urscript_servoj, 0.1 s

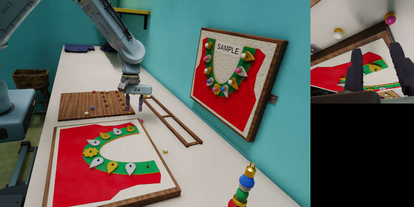R joints 28 40 20 104 -51 52 -70, 543 -164 64, -6 -21 -98, 95 -30 1, 33. Torso joints 481. Base. Camera 370 -805 385, 36 84 -41, 93 -36 8
servoj([0.4925, 0.6978, 0.3515, 1.8207, -0.8974, 0.9078, -1.2165])
rq_move(136)
set_torso([0.481])
set_base([0.000, 0.000, 0.0000])

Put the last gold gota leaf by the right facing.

servoj([0.2739, 0.7366, 0.2660, 1.7451, -0.9956, 1.0574, -1.1035])
